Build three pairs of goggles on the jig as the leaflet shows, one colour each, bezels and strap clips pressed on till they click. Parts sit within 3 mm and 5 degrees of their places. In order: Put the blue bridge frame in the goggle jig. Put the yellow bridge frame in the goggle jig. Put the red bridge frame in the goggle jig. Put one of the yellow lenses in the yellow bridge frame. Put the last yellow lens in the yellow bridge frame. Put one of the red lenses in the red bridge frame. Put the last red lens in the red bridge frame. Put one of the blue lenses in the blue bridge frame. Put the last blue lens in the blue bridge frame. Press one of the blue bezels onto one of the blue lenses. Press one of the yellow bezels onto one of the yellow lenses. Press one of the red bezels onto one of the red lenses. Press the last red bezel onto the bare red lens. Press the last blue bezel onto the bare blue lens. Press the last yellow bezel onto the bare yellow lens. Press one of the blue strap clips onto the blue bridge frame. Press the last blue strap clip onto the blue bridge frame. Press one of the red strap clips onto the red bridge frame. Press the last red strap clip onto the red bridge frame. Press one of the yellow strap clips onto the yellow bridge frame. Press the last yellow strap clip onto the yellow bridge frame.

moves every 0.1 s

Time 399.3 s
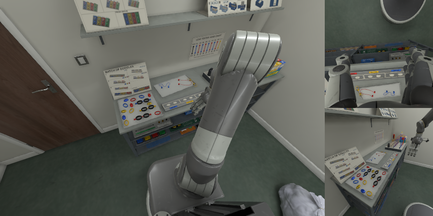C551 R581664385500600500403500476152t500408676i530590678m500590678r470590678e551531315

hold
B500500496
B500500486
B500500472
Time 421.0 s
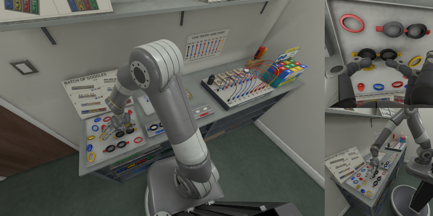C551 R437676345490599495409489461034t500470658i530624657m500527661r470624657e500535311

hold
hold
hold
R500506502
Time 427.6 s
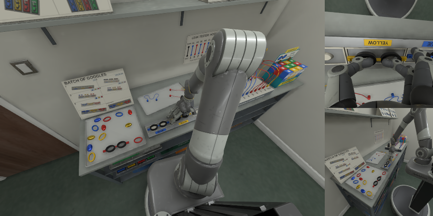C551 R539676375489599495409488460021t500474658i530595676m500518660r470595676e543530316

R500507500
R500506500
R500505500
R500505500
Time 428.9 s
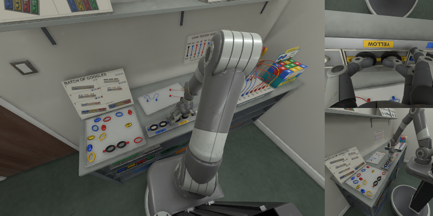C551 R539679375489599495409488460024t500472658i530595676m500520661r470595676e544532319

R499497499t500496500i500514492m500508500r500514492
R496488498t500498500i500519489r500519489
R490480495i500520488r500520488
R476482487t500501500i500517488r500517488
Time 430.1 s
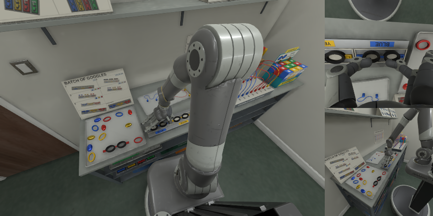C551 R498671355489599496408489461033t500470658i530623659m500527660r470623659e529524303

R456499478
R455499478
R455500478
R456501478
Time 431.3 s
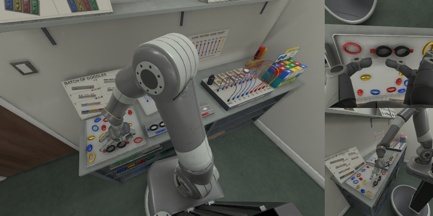C551 R438672325489599496408489462033t500470658i530623659m500527660r470623659e504528300

R466509483
R477511488
R488511494
R496507499
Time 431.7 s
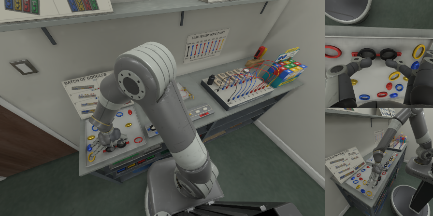C551 R427676319489599496408489462033t500470658i530623659m500527660r470623659e495532302

R500502500
hold
hold
R500506501
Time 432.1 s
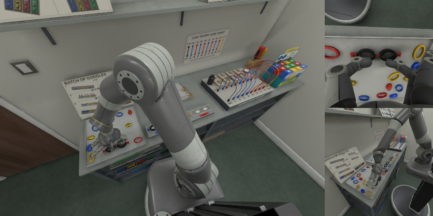C551 R427677319489599496408488462033t500470658i530623659m500527660r470623659e495532302

R501513501
R500514501
R500511500
R500507500
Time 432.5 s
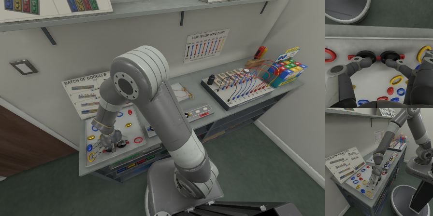C551 R427682320489599496408488462033t500470658i530623659m500527660r470623659e491535304

R501505500
R501503500
hold
R500501500
hold
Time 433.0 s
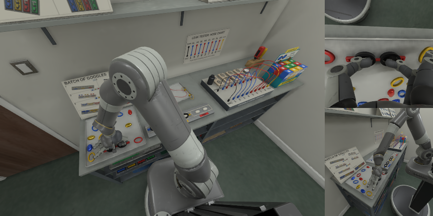C551 R427684320489599496408488462033t500471658i530623659m500527660r470623659e491536305

hold
R500501500499500500500i500502498m500495500r500502498
hold
hold
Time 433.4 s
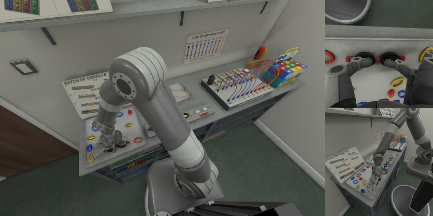C551 R427684320489599495408488462029t500471658i530622659m500523660r470622659e491536305

Rm500495500
Rm500495500
hold
Rm500495500
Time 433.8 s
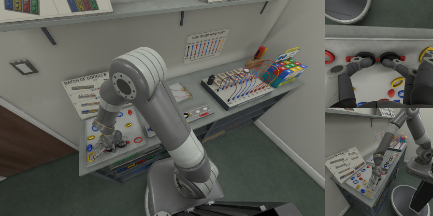C551 R427684320489599495408488462024t500471658i530622660m500518660r470622660e491536305

Rm500495500
R500500500m500495500
Rt500502500m500500501
R500500500t500504499i500502498m500498498r500502498
Rt500506498i500499501m500495497r500499501
Rt500507497i500494505m500492495r500494505
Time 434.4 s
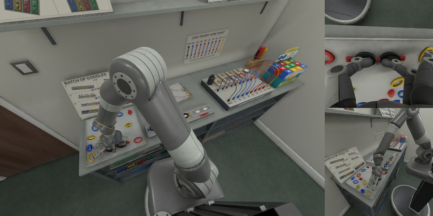C551 R427684320489599495408488462021t500472658i530621660m500516660r470621660e491536305

Rt500506498i500492507r500492506
R500498500i500491507r500491507
R500495500i500493505r500492505
R500491500i500495503r500492505
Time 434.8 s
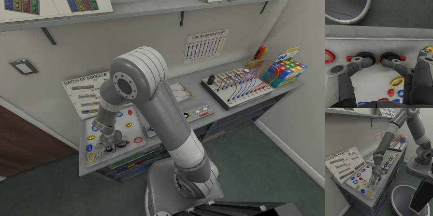C551 R427683320489599495408488462021t500472658i530611668m500516660r470612668e491535305

R500488500
R500487500m500492496r500493504
R500486500i500503498r500493504
R500489500
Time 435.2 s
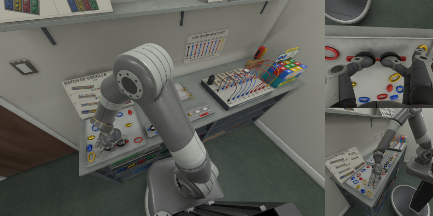C551 R427677320489599495408488462021t500472658i530603673m500516660r470603673e495533303

R500495500r500495502
R500499500
Rr500497501
Rr500496502
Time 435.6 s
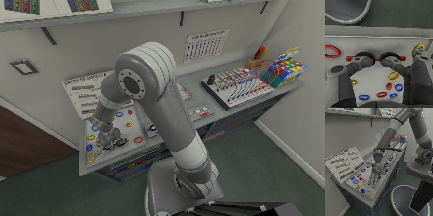C551 R427676320489599495408488462021t500472658i530604673m500516660r470597675e495532302

R505496502
R513489506
R526486512
R539490518
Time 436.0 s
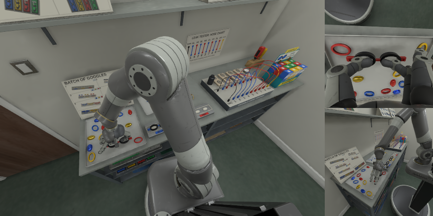C551 R436672324489599495408488462021t500472658i530604673m500516660r470594677e501529301

R546496522
R547498523
R547499522
R547499522
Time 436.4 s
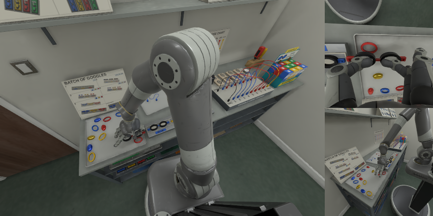C551 R457671334488599495408487462021t500472658i530604673m500516660r470594677e513525301

R547500523
R547500523
R547500522
R548500522
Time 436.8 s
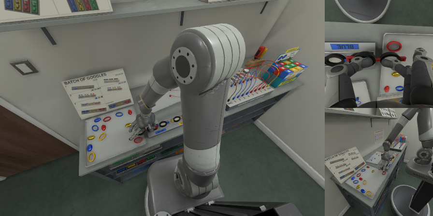C551 R478671344488599495408487462021t500472658i530604673m500516660r470594677e522524301

R548500522
R547500522
R547500523
R547500523500499499500
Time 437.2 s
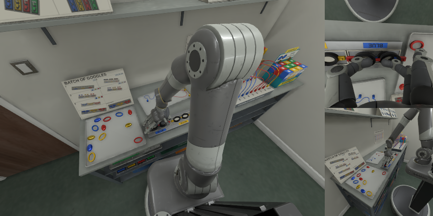C551 R499671354488599495408487462021t500472658i530604673m500516660r470594677e529524302

R547500522e510502506
R547500522e510502507
R547500522
R548500523
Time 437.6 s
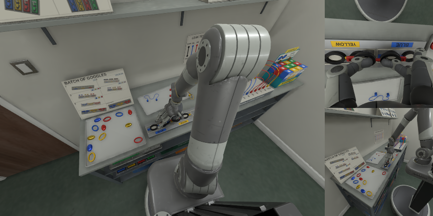C551 R520671364489599494409487461021t500472658i530604673m500516660r470594677e535525306

R547500523
R547500522
R547500522
R547500523
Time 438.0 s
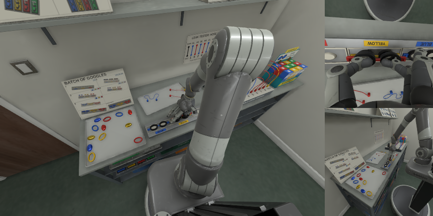C551 R541671375489599494409487461021t500472658i530604673m500516660r470594677e543528312

R547500523501500499500
R547500522
R547501522
R547502522
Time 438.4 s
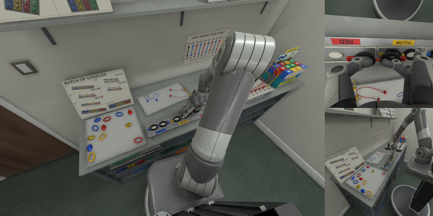C551 R563671385489599495409488461021t500472658i530604673m500516660r470594677e551533319

R545503521
R542504520
R533507516
R520510510
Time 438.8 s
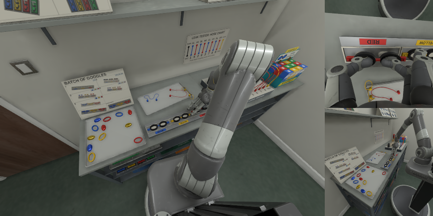C551 R579674393489599495409488461021t500472658i530604673m500516660r470594677e560540326

R510508504
R503503501
hold
hold
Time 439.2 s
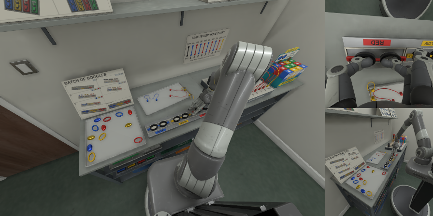C551 R581675393489599495409488461021t500472658i530604673m500516660r470594677e561542327

R500503500500499500500
R501506500
R501507500
R500506500
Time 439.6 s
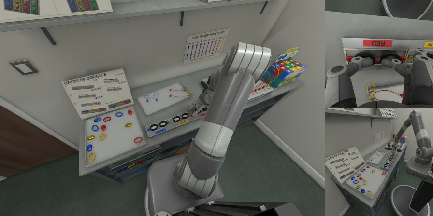C551 R581678393489599495409488460021t500472658i530604673m500516660r470594677e562543328

R499505500
R500504500
R500503500e497501503
R500503500
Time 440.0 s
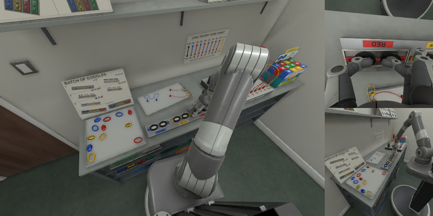C551 R581680393489599495409488460021t500472658i530604673m500517661r470594677e562543330

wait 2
Rt500504498i500503498m500494497
R500500500t500501499i500501499m500498499
Rt500499500i500501500m500501500
Rt500498500m500502500
Rt500496500i500502499m500504500
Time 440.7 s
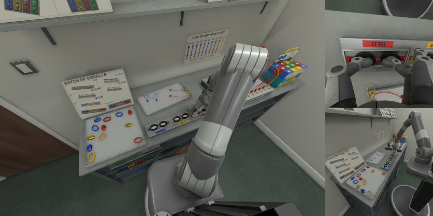C551 R581680393489599495409488460022t500471658i530603673m500517660r470594677e562544330

R499497500t500495500m500505500
R494488499500501500500t500493500i500510493m500511500r500515492
R487479497500503500500t500497500i500514490m500509500r500522487
R471480493500507500500t500501500i500511492r500523486
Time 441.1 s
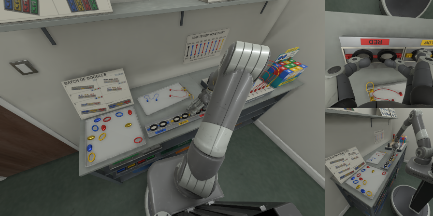C551 R578675393489599495408488462037t500466658i530611668m500526660r470606671e559540327

R455488490500511500500t500503500i500510492r500516489
R448494489500513499500i500508493r500510492
R448497488500513499500i500507494
R448498488500513500500r500503497
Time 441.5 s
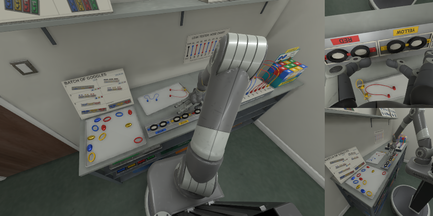C551 R557671388490599498403490480037t500469658i530622659m500529661r470622660e548533321

R448499489500513500500i500502498r500504497
R448500489500513500500r500504496
R448500488499513500500r500503497
R448500488499513500500r500501499
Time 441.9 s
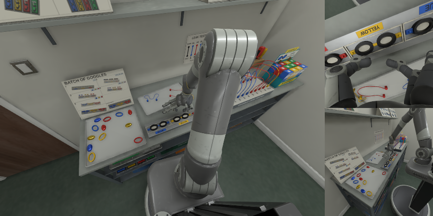C551 R533671383490600500400490501037t500469658i530624657m500529661r470624657e538529316

R448500489500513500500
R448499489500513500500
R449499488500513500500
R448500489500513500500
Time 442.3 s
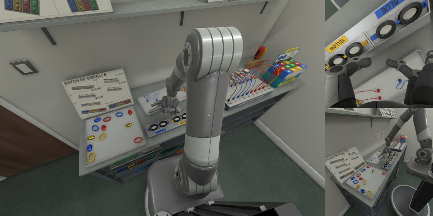C551 R510671378491600502403491522037t500469658i530624657m500529661r470625657e528528312

R448500489500513500500
R448500488500513500500
R448500488500513500500e474502494
R448500489500513501500e473503494
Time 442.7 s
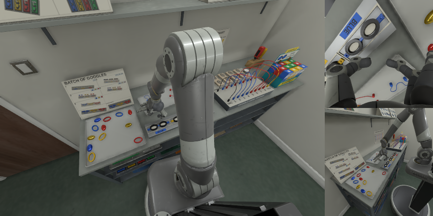C551 R487671372493600503409492542037t500469658i530624657m500529661r470625657e516528309

R447500489500513501500
R448500489500513500500
R448500489500513500500
R448503488500513500500
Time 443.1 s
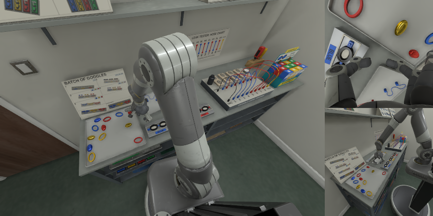C551 R463671367494600505420492559037t500469658i530624657m500529661r470625657e504530307

R450505489500513500500
R453508490499513500500
R459512491500512500500
R474515494500510500500
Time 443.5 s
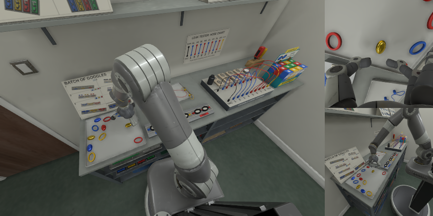C551 R442675363496600505434494575037t500469658i530624657m500529661r470625657e491536306

R487514497500507501500
R496509499
R500503500500501501500
hold
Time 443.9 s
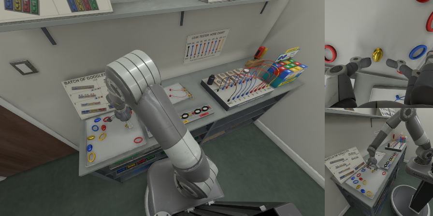C551 R439679362496600505439494579037t500469658i530624657m500529661r470625657e487539307

hold
R501506499500501500500
R501513499500502500500
R501514500
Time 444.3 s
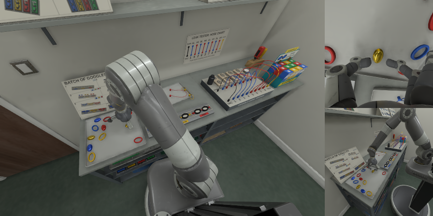C551 R439682362496600505441494580037t500469658i530624657m500529661r470625657e486540308

R501511500
R500507499
R500505499
R500503500
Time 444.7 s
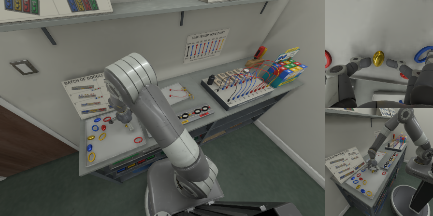C551 R439686362496600505441494580037t500469658i530624657m500529661r470625657e484542309

R500502500
hold
R500500500
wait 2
Rt500505500m500494500
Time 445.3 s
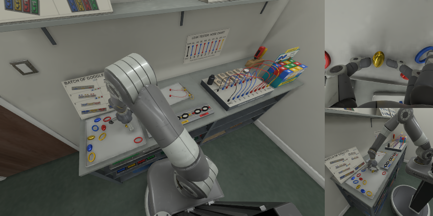C551 R439686362496600505441493580037t500469658i530624657m500529661r470625657e484542309

hold
Rt500505500
Rt500503500m500494500
Rt500503500m500494500
